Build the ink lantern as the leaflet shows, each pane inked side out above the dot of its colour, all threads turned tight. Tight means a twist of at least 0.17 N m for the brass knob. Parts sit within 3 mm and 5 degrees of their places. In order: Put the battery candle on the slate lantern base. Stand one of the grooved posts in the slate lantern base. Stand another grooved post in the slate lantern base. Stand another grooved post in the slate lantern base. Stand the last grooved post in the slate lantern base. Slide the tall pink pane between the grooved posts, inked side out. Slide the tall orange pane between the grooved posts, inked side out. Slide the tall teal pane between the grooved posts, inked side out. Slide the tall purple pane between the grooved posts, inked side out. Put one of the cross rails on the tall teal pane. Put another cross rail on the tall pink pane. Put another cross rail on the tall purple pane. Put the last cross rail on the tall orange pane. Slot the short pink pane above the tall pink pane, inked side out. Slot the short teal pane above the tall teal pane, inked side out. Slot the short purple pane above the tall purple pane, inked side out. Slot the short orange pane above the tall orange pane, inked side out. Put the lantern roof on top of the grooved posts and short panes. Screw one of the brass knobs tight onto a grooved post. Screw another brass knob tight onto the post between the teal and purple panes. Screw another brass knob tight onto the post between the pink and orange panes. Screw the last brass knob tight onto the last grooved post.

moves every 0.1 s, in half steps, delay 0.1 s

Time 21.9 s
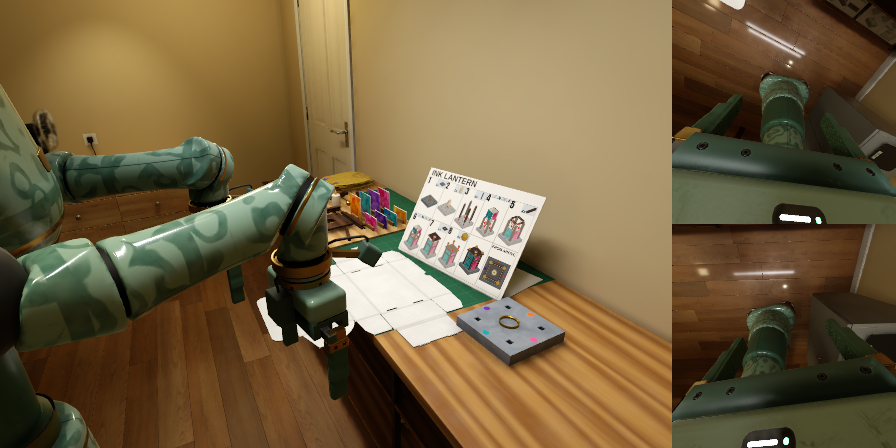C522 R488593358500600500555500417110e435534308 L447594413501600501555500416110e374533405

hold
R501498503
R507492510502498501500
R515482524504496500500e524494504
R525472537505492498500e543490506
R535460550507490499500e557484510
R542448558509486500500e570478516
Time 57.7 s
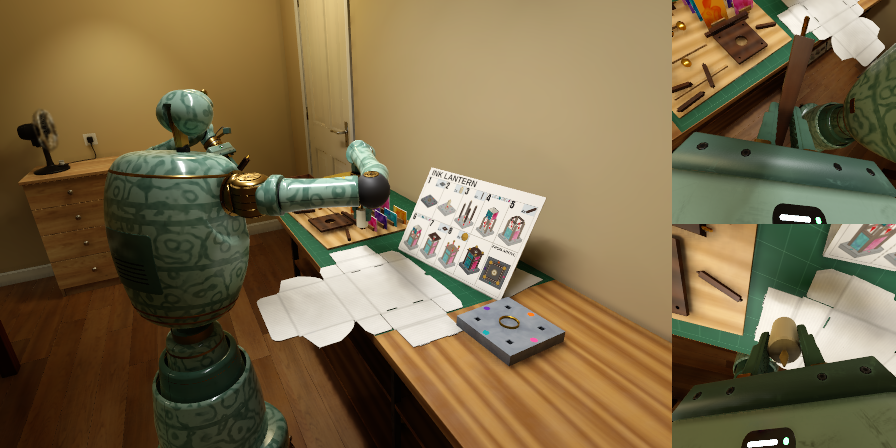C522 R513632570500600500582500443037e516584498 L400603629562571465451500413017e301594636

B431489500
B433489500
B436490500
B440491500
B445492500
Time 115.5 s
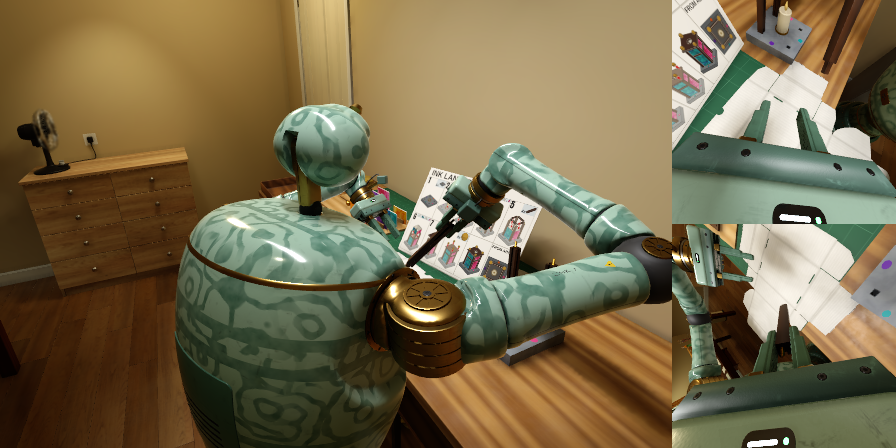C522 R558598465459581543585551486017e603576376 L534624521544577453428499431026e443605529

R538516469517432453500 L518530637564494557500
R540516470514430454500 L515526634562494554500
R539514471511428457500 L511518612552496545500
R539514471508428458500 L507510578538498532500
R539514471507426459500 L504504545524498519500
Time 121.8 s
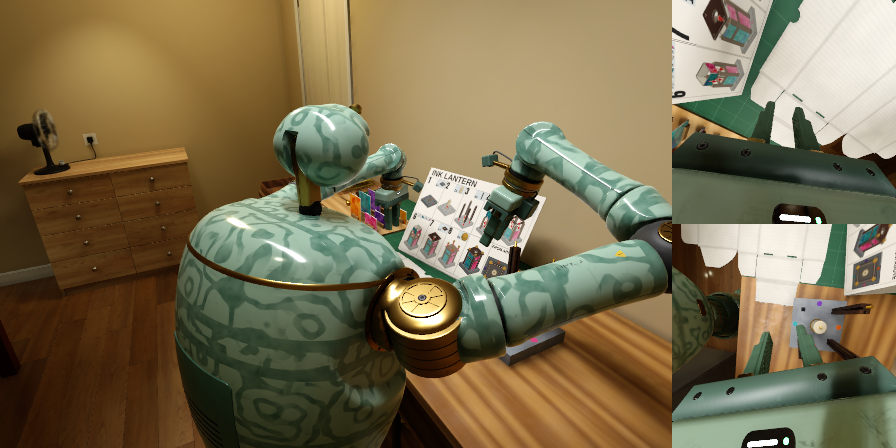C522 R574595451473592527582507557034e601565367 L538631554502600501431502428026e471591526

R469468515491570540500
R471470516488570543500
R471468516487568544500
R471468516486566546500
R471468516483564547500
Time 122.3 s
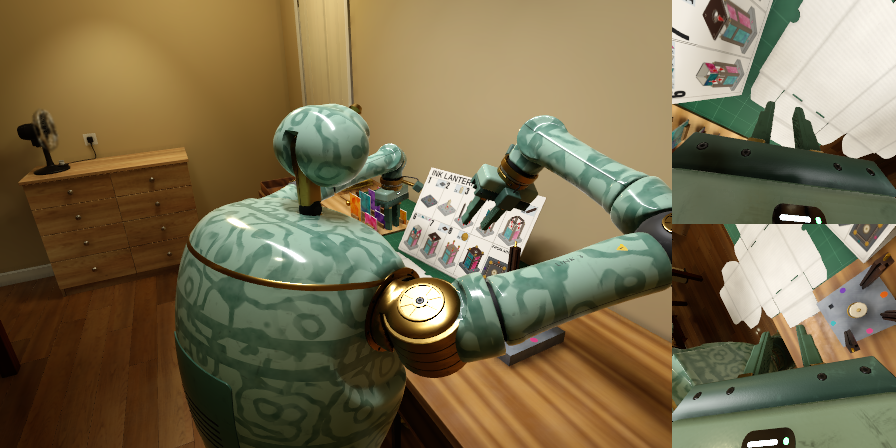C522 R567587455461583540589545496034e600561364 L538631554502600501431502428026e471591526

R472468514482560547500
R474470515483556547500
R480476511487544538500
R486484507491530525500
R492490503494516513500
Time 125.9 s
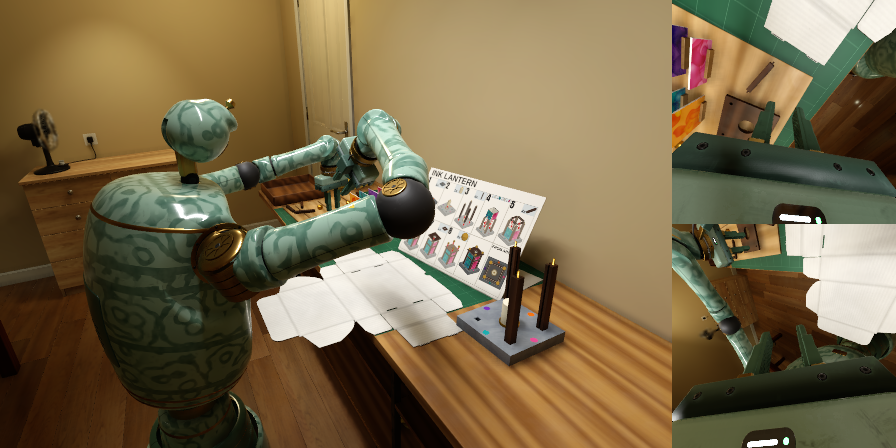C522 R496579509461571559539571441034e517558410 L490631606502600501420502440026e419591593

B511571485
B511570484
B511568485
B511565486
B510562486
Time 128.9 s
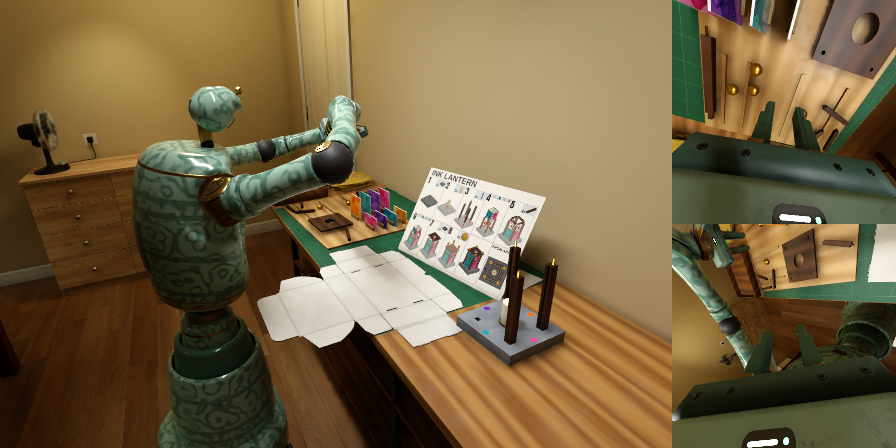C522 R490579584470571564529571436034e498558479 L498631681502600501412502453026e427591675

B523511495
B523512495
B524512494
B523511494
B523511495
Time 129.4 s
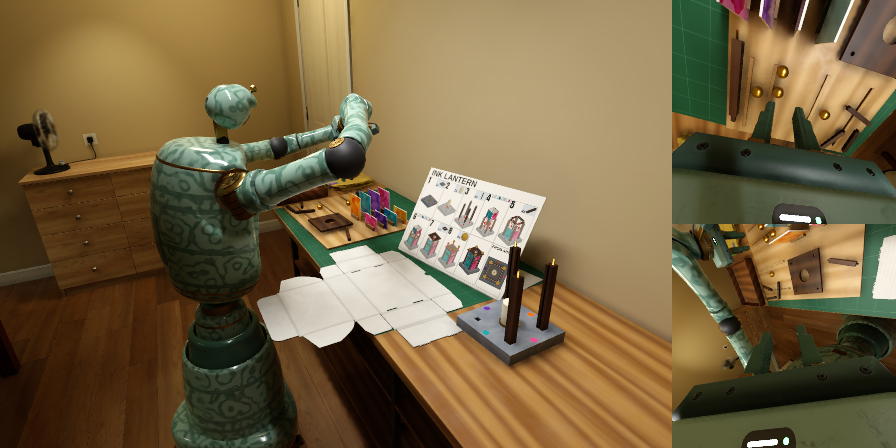C522 R499579592472571565528571435034e505558488 L509631689502600501411502454026e438591685

B522511495
B521511495
B521510496
B520509496
B518509496
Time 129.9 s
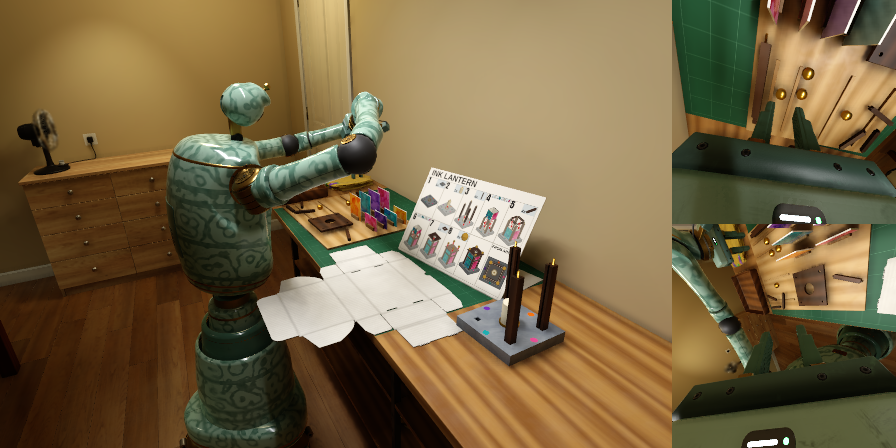C522 R508579600473571565527571435034e512558495 L519631697502600501410502456026e448591694

B516508496
B515507497
B513507497
B511506497
B509505498
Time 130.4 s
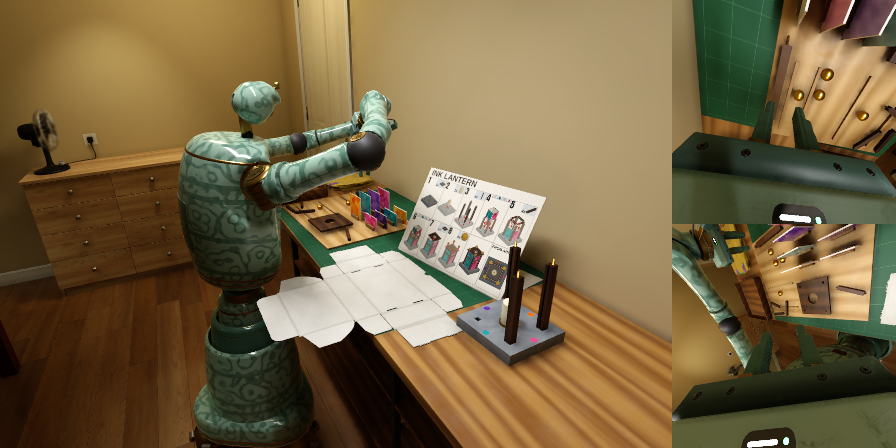C522 R515579606474571566526571434034e516558500 L528631702502600501410502457026e455591699

B508504499
B506503499
B504502499
hold
hold
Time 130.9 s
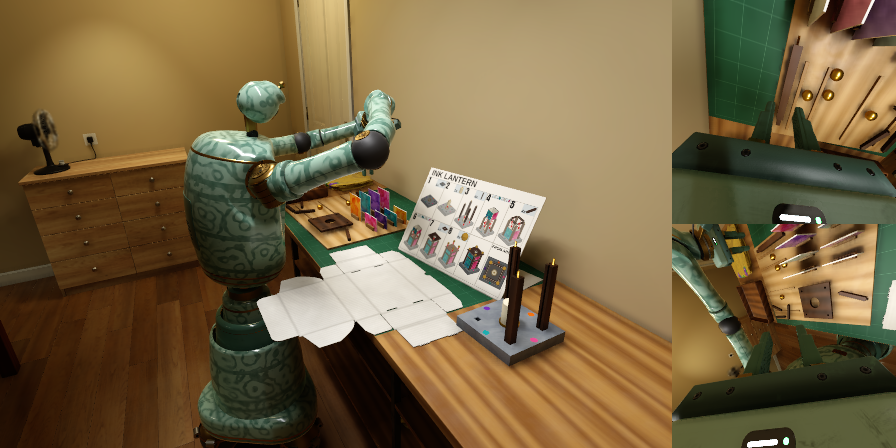C522 R517579608474571566526571434034e518558502 L530631704502600501409502458026e458591702

hold
hold
hold
L496534500
L494568499
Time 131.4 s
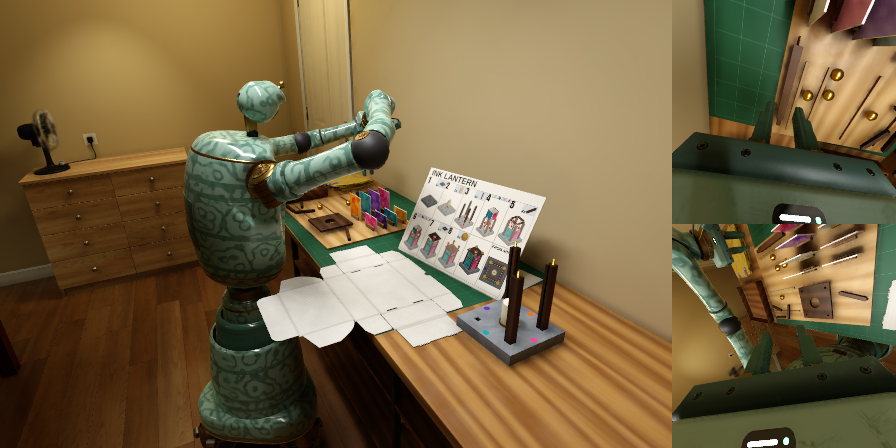C522 R516579608474571566526571434034e518558502 L530633704502600501409502458026e457592702

L493584501
L493578501498500499500
L494558499
L496536498
L498516499
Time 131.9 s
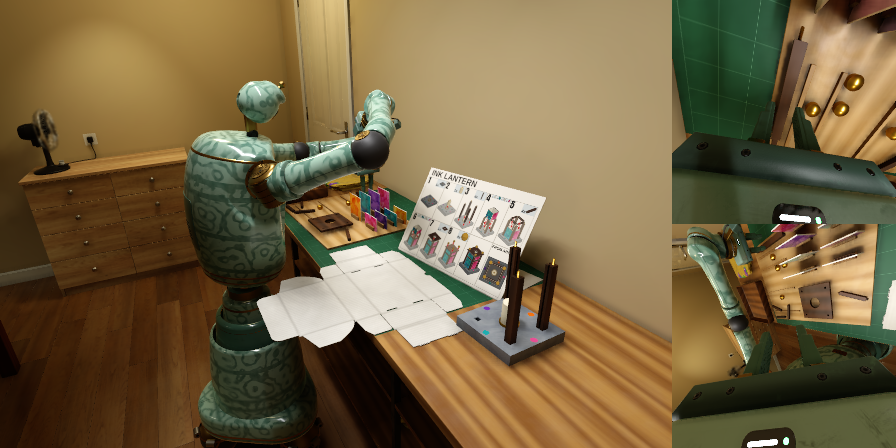C522 R516579608474571566526571434034e518558502 L529651704502600500409502458026e455602702

hold
L498498499
hold
L498502499
L500514500
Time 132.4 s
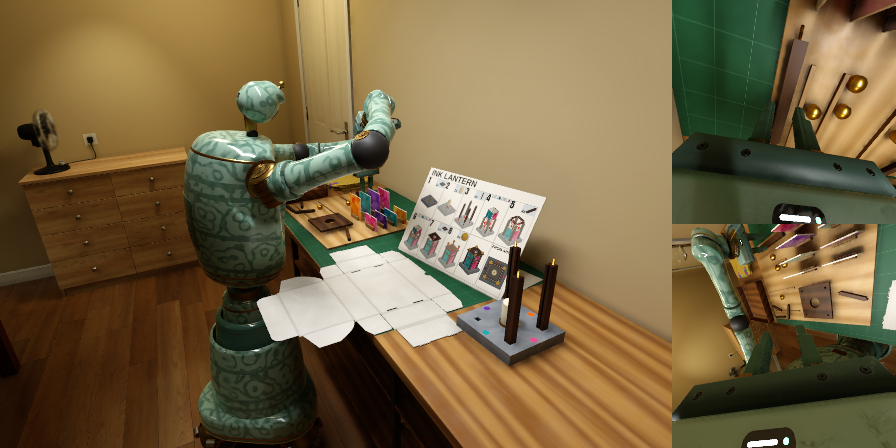C522 R516579608474571566526571434034e518558502 L528652704502600500409502458026e455603702

L500526500500502500500
L500534500
L497534501
L499526502
L500516500
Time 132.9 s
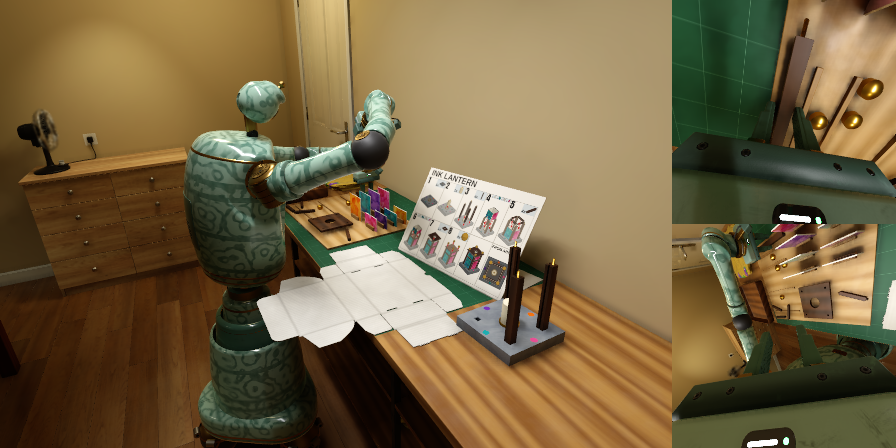C522 R516579608474571566526571434034e518558502 L528660705502600500409502458026e455607700

hold
hold
L498498499500500500474
hold
L498500499
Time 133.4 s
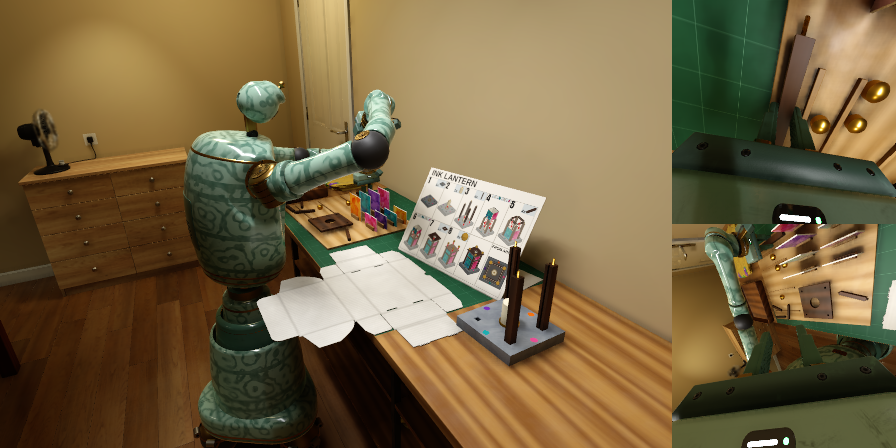C522 R516579608474571566526571434034e518558502 L528661704502600500409502458017e455607700

hold
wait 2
L500464500
L500426500
L499398497
L496390489498500499500
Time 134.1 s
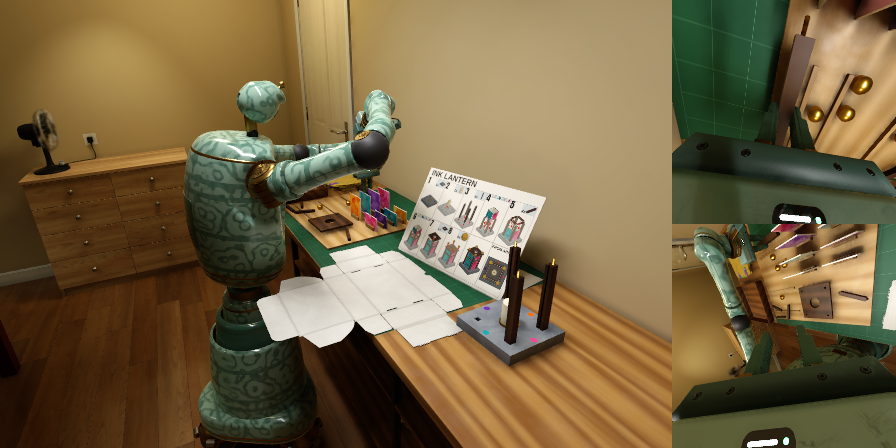C522 R516579608474571566526571434034e518558502 L528649704503600500409502458017e455601702

L490398467491500496500
L483414440483502495500
L476432411475502491500
L470446390467502490500
L466452380465502489500
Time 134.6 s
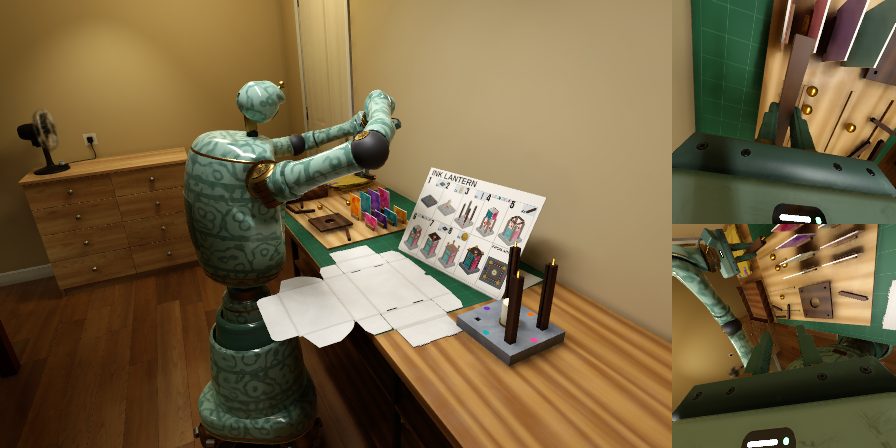C522 R516579608474571566526571434034e518558502 L524628686510598484409502459017e450594707

L465452377464504488500
L465452377464504488500
L467452378464502488500
L467450378464502488500
R497500501 L466450380464504486500
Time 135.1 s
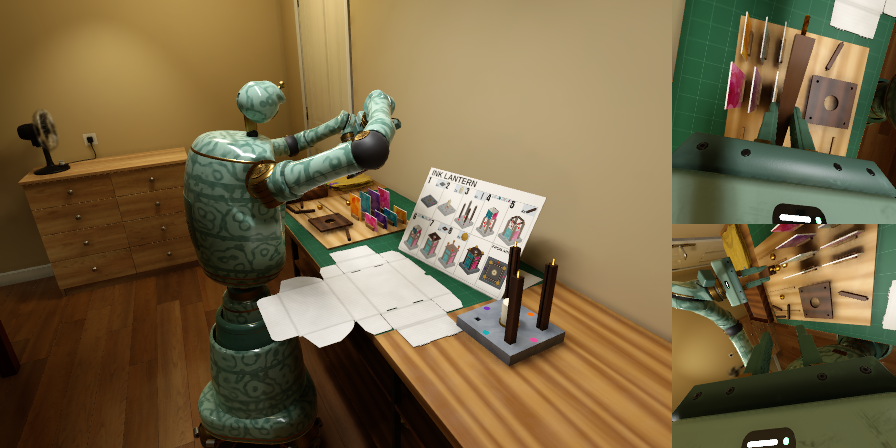C522 R516579608474571566526571434034e518558502 L514614651521585452408501461017e445596710

R497508507 L468452385466504487500
R496518514 L469456392468504488500
R495520515 L477466418475502491500
R494514513 L484476447483502495500
R497508507 L492486474
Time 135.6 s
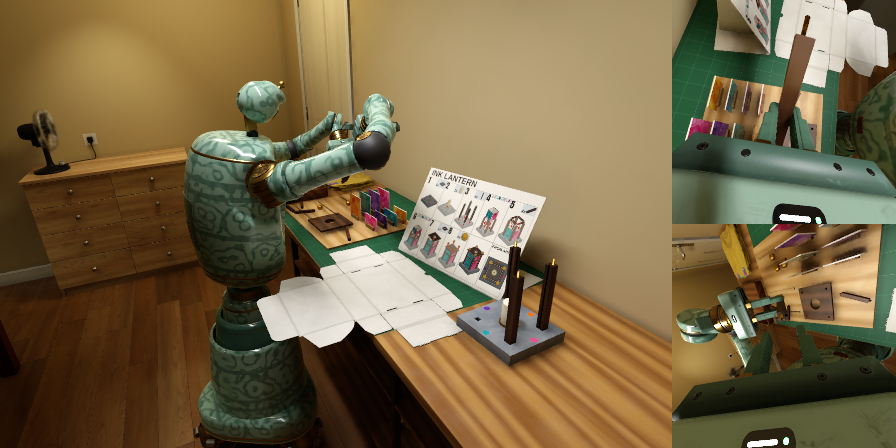C522 R516583611474571566526571434034e519559505 L508605630526571435407501464017e447601708

hold
L499498497
R498498499
R497500501
R494508508503502499500
R492518518
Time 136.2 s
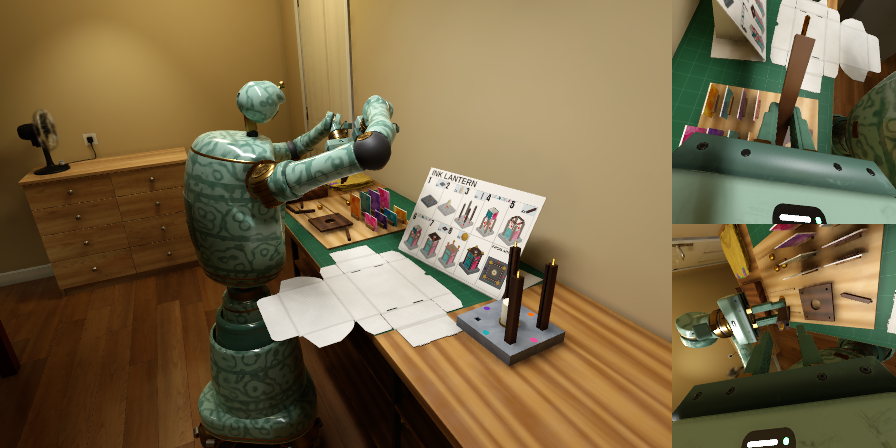C522 R515583612474571566526571434034e520559505 L508605630526571434407500464017e447601708

R490526526503500499500
R488530532504500500500
R486532531
R488530527
R491522520
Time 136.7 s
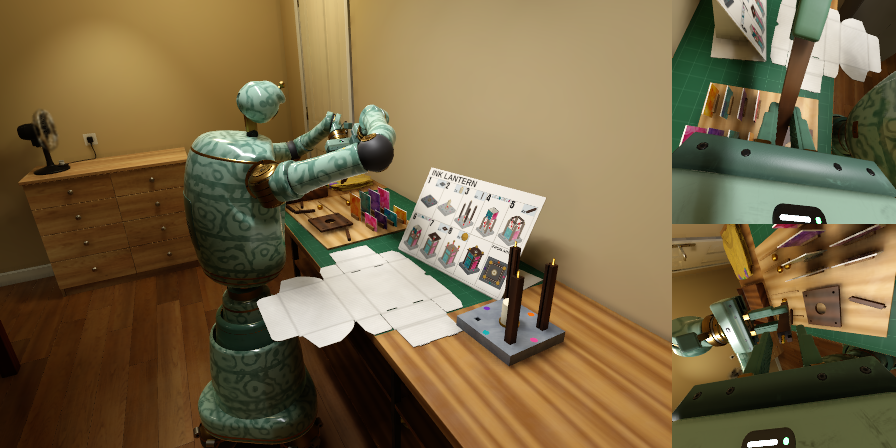C522 R513592620474569568525573436034e522562510 L508605630526571434407500464017e447601708

R492514514
R495506506
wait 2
R498498499500500500466
hold
R500500500
R500500500
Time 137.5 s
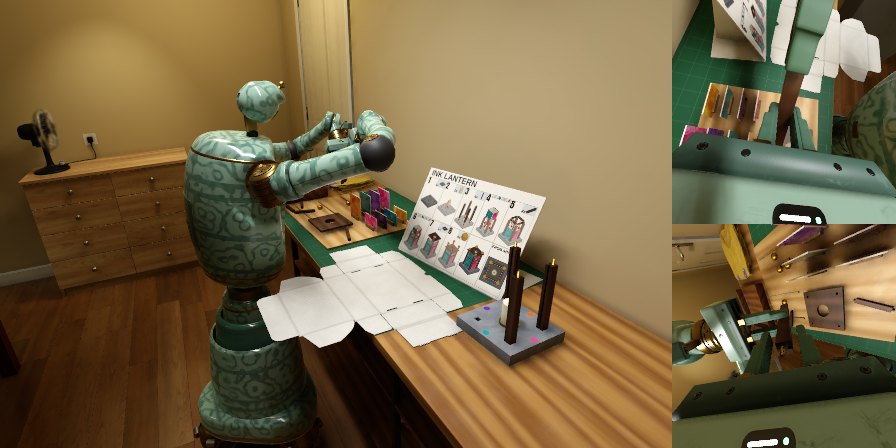C522 R512594622475569568526573436034e523562512 L508605630526571434407500464017e447601708

hold
hold
hold
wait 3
L498500499500500500521
hold
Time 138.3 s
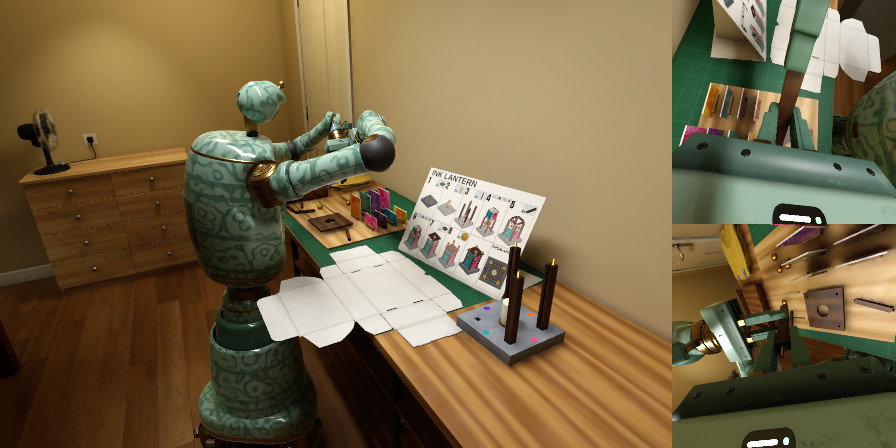C522 R512594622475569568526573436017e523562512 L508605630526571434407500464037e447601708

hold
hold
L500494511502500501500
L500484529505498502500
R502504490496490489500 L514494548513498506500
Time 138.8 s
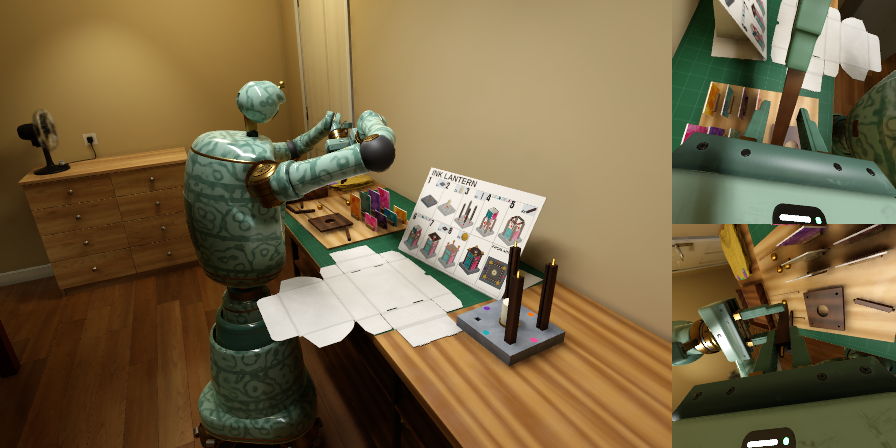C522 R512594622475569568527572436017e523562512 L509603634526573437407500463038e446599709

R511516476492468473500 L535518559526498511500
R521526463487452459500 L558544565536498514500
R526530457484444451500e500494511 L572560569543496517500
R527530455483440449500 L579568572547496518480
R525528454483438451500 L579568572549496517500
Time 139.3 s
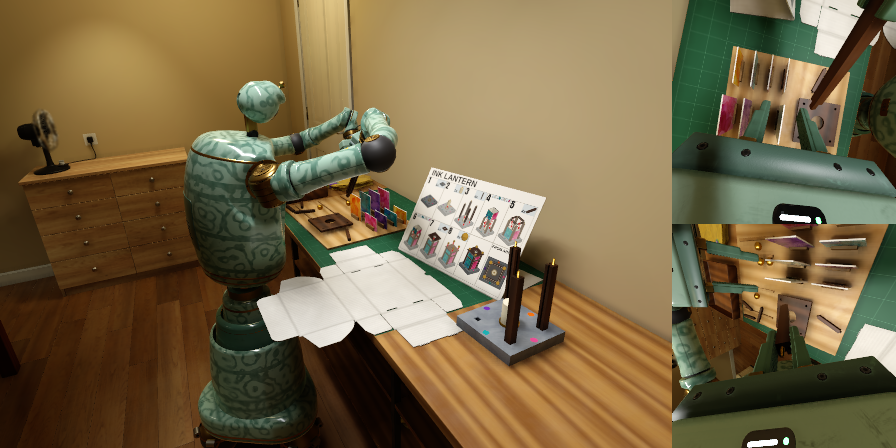C522 R518601611479586546577543454017e523562514 L526617652514593466408499461021e456591703

R527528453481436454500 L578568572547496517500
R527528453480432461500 L575562568545496516500
R527528453478430466500 L560550557538496513500
R526528452476428470500 L541534540529498509500
R526526452475430473500 L523520523518498504500
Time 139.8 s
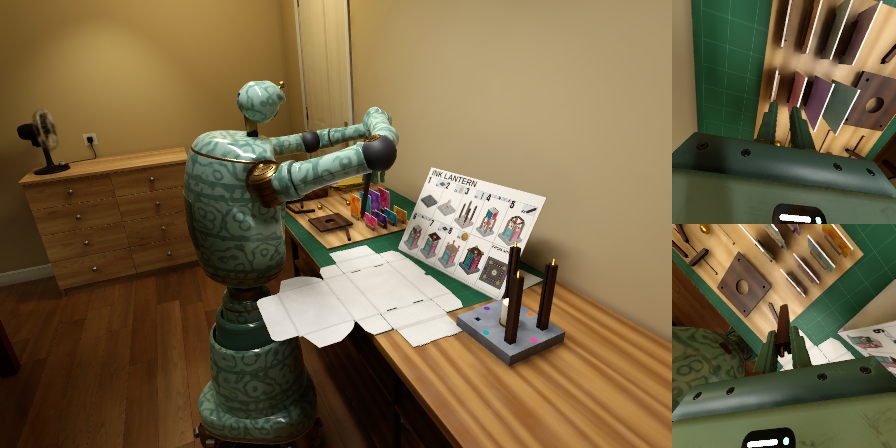C522 R525609599489598518599510508017e525563517 L541631667501600497409500458018e471588687

R524524456474432475500 L509508509
R523520464478444479500
R516514474485460485500
R509506484491478490500
R502502495
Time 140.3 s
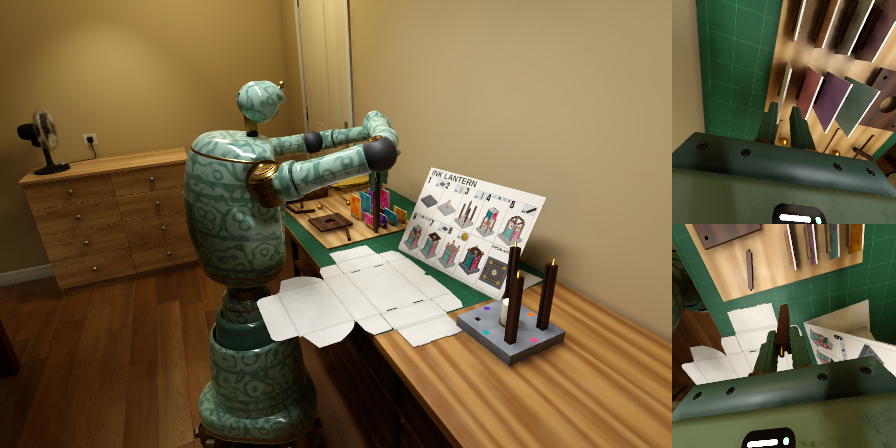C522 R530613592500600501590500543017e525564519 L542631667501600500409501458018e472588685

R498500499500498500500
hold
R498498499500500500500
L501508498
L503522499
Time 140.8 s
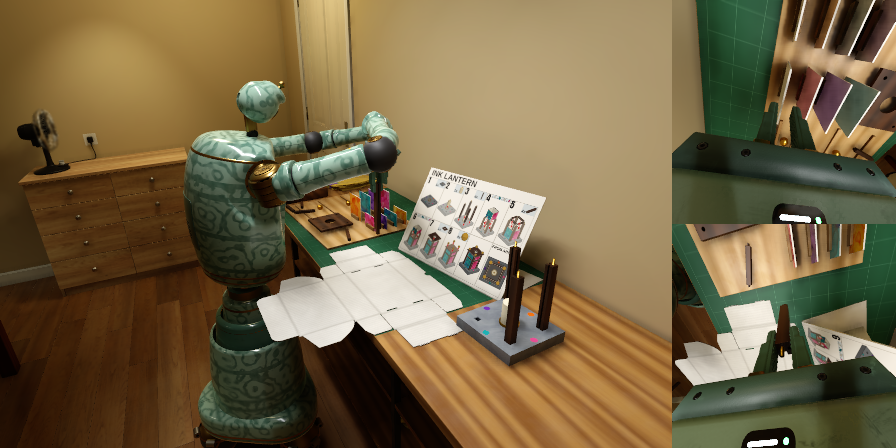C522 R530613592500600501590500544017e525564519 L542632667502600500409501458018e472588685

L503534499
L503538499
L501534498
L500522500
L498512499
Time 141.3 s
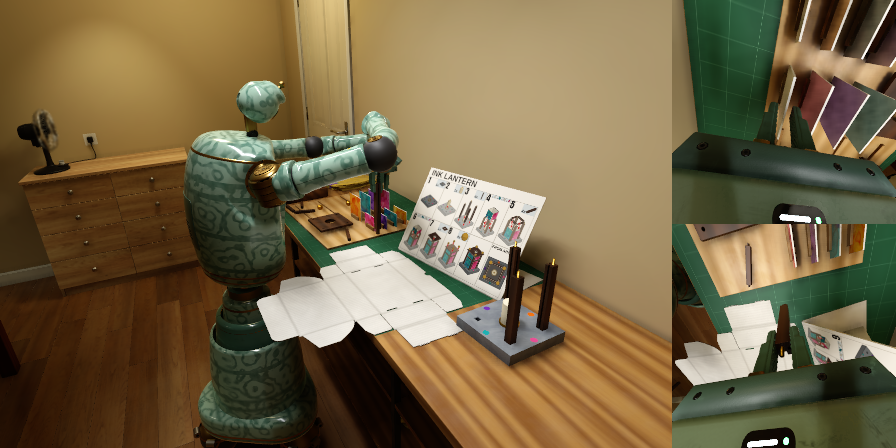C522 R530613592500600501590500544017e525564519 L543641667501600500409501458018e472593684

hold
hold
L500498500
L500498500500500500482
hold
hold
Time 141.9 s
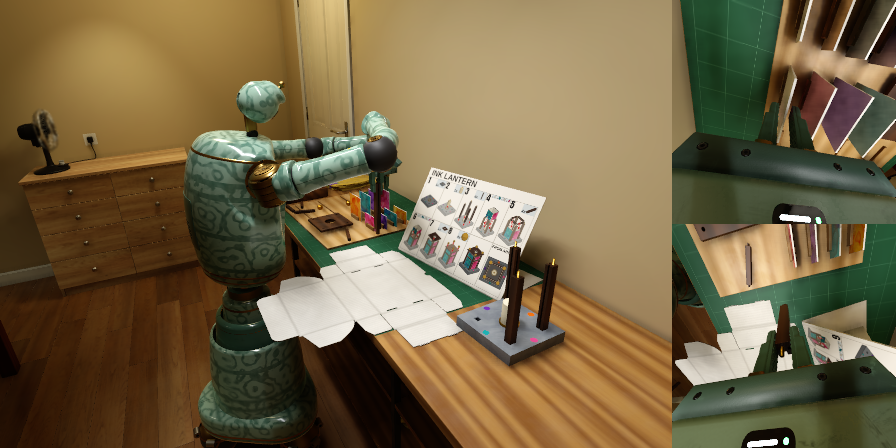C522 R530613592500600501590500544017e525564519 L543641667501600500409501458002e472594684

hold
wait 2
R481494533 L495468502500498500500
R463490569 L489434510500492500500
R452488593 L471420531501476498500
R450488598 L452422549501458498500
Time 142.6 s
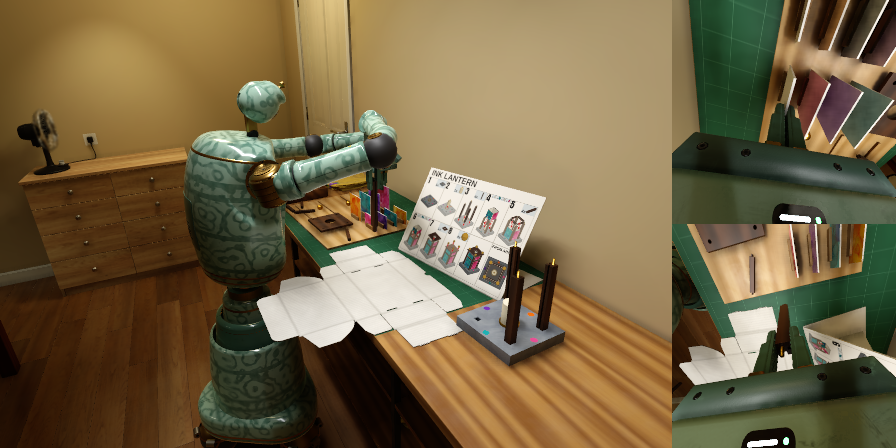C522 R524612604500600500590500544017e525561531 L540631670502600500413502451002e470588688

R446486601 L436430566500444500500
R447486599 L425436576498434499500
R446486601 L420440582498428499500
R447486599 L418440582500428500500
R452488593 L418440582500428500500
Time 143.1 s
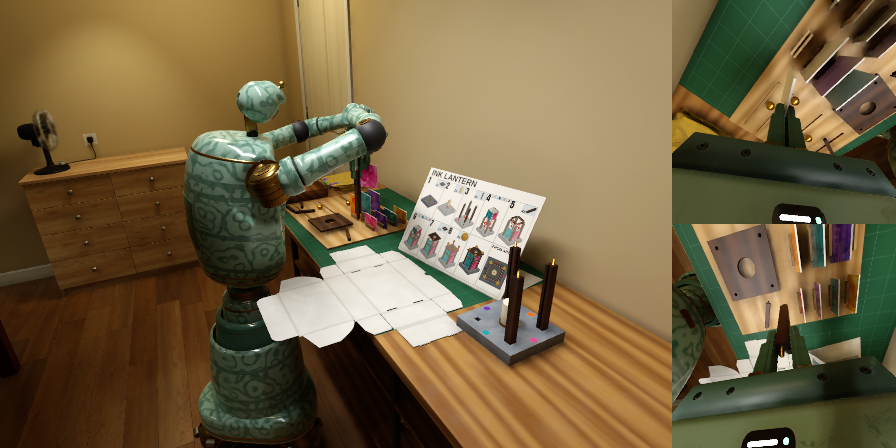C522 R510609630500600500590500544017e518557558 L522613689504600501455503411002e451575706

R456490583 L418440582499428497500
R465492563 L420440582499428497500
R478492540 L420440582499428497500
R490496517 L423442580499430497500
R498498504 L429448571499436497500
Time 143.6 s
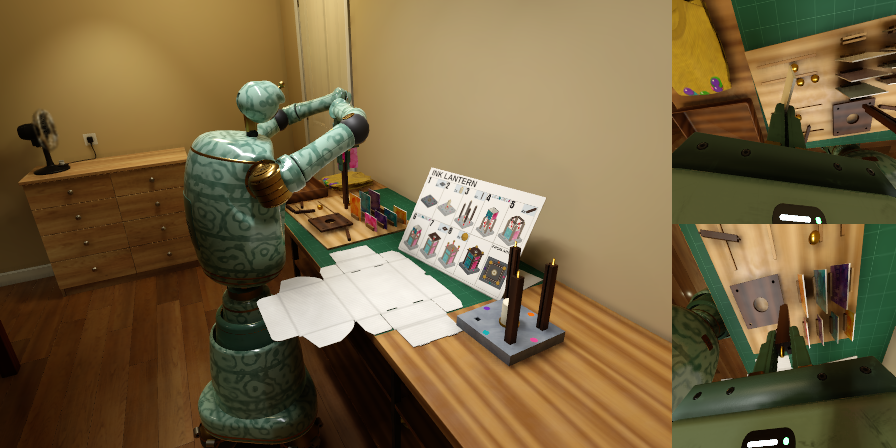C522 R503607645500600501590500544017e511557573 L501598711507600503518502402002e428565715

L444458556498450499500
R500498500 L464472537500468500500
L483486519500484500500
hold
hold
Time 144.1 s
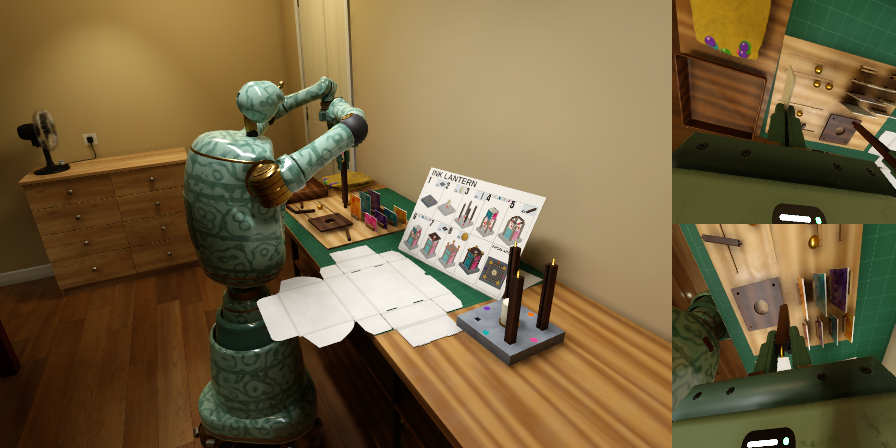C522 R503607645500600501590500544017e511557573 L492592720507600503543500410002e421562717

hold
B497499500
B487496500
B474492500
B462488500
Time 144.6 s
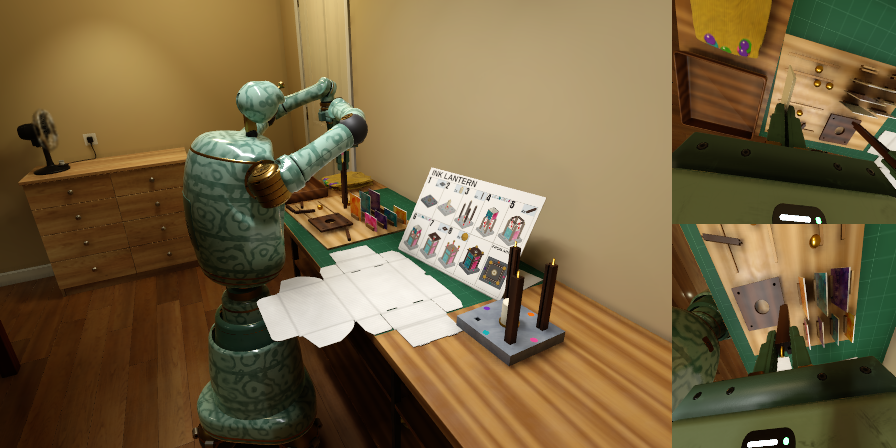C522 R501607643499600500590500544017e506557569 L490593718506600503543500410002e416562713

B452484500
B445483500
B442482500
B443482500
B448483500
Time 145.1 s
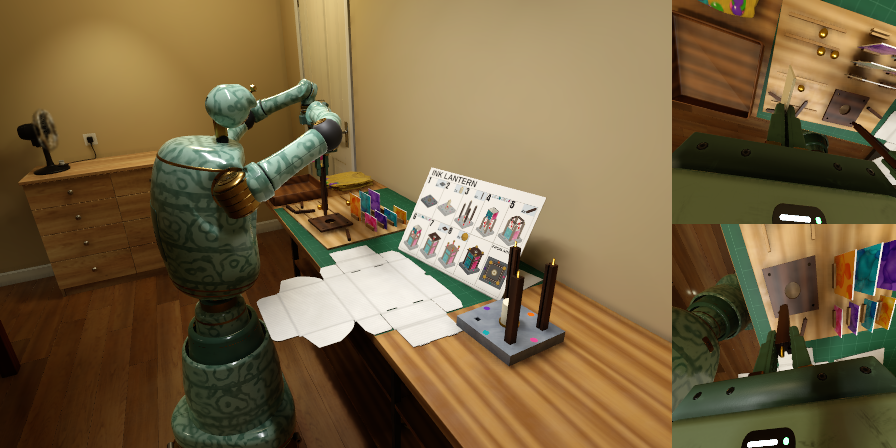C522 R477607625500600501590500544017e483557550 L467592699507600503543500410002e393562694

L500500500 B456486500
B467490500
B480494500
B492496500
B498494500
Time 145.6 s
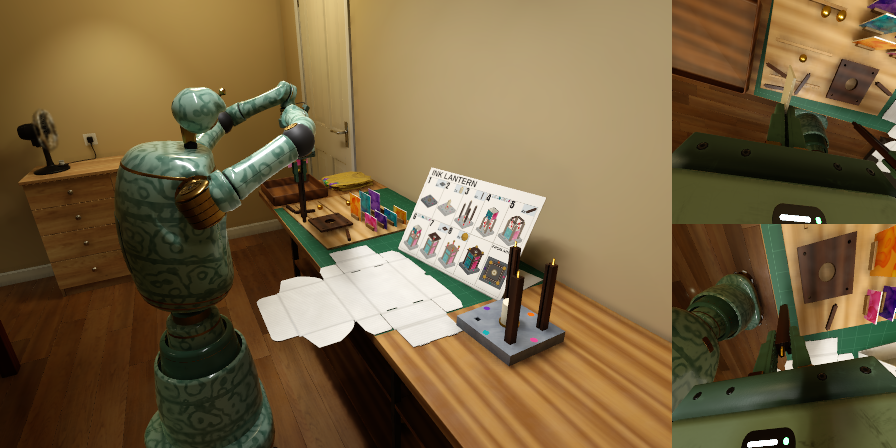C522 R463607613500600501590499544017e471557540 L452592687507600504543500410002e381562684

B500488499
B500480499
B499473500
L500498496502500501500 B498466500
B498460499
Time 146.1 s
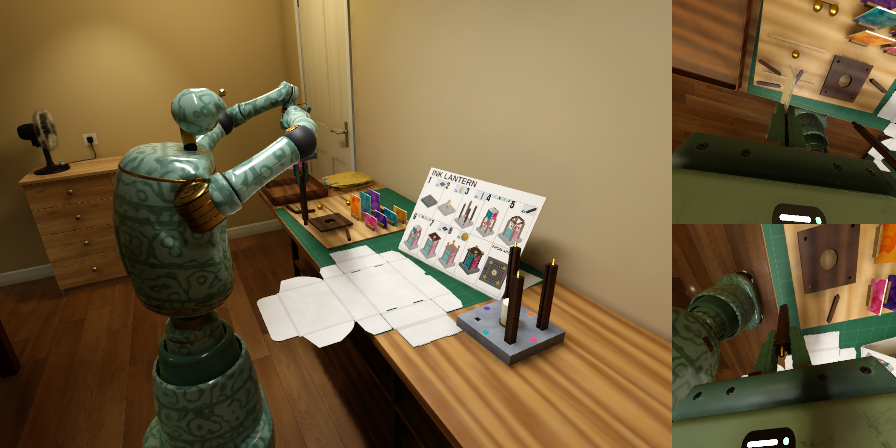C522 R467607601500600501590500544017e475557529 L457592676507600503543500410002e385562673

B499454499
L502496496 B498448500
B498442500
B497438499
B497435499
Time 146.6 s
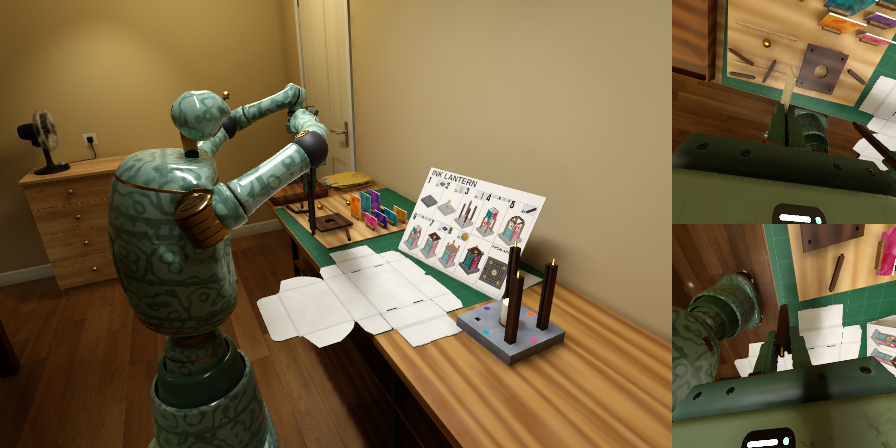C522 R476607578500600501590500543017e484557502 L465592652506600504543500410002e395562646

B497432499
B497430499
B497430499
B497429499
B497429499
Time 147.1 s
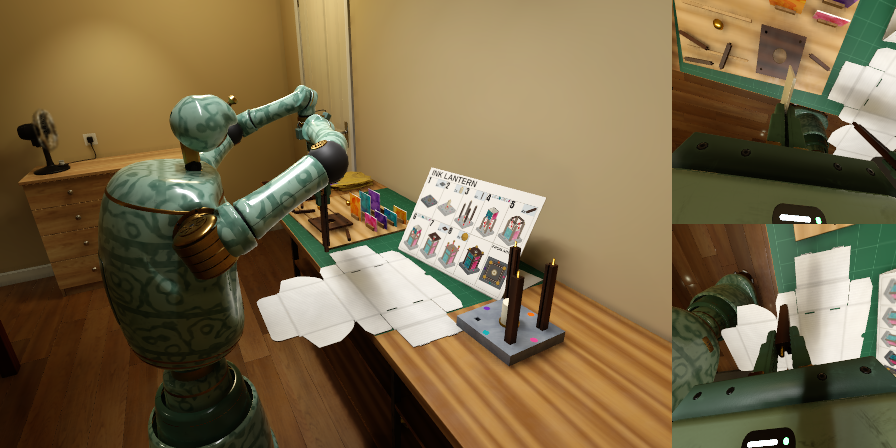C522 R488607542500600501590500543017e496557466 L478592617506600504543501410002e408562611

L499498497 B497431499
B497433499
B497436499
B497440499
B497444499
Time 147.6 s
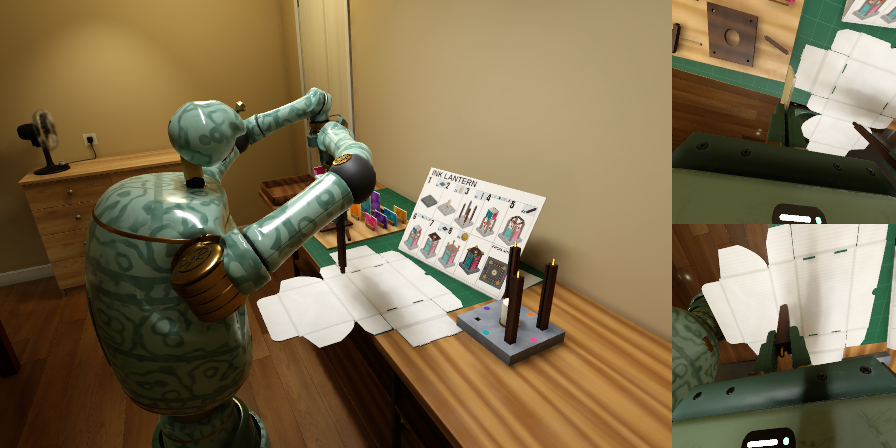C522 R500607508500600501590500543017e508557433 L490592582506600504542501409002e419562578

B498449499
B498455499
B498461500
B498468500
B499475500
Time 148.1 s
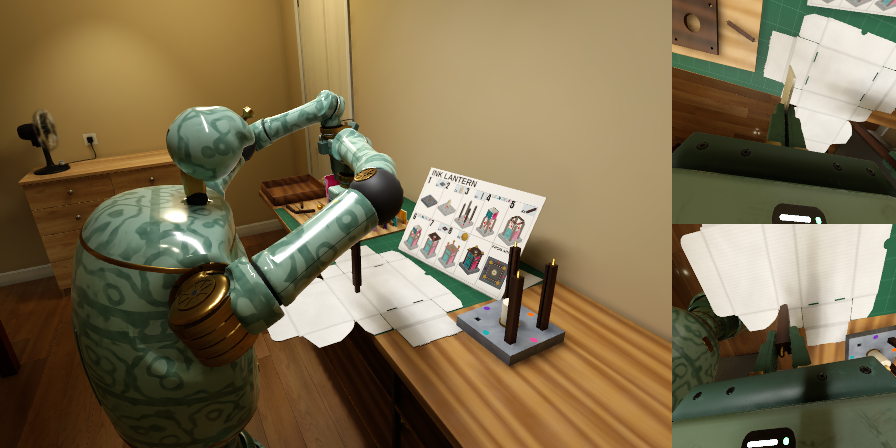C522 R508607483500600501590500543017e515557411 L498592558506600504542501409002e427562556

B500482499
B500489500
hold
B501499500
B504497500
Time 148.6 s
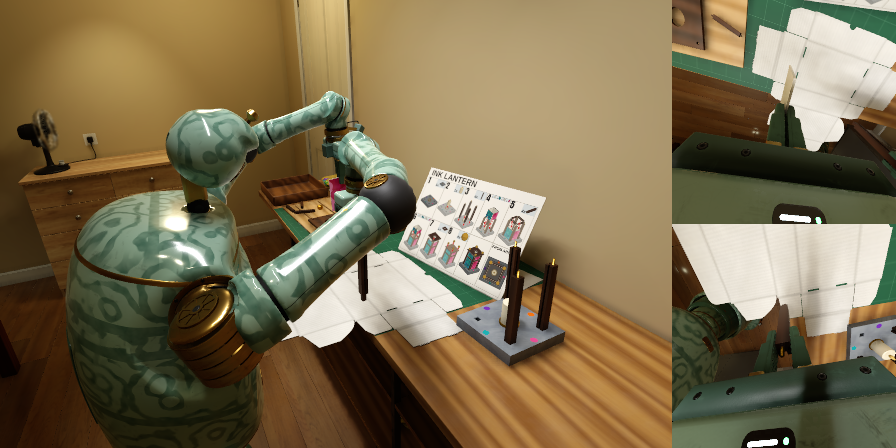C522 R510607478500600501591500542017e517557406 L500592553506600504542501409002e429562551

B507495500
B509493500
B511491500
B513490500
B516488500
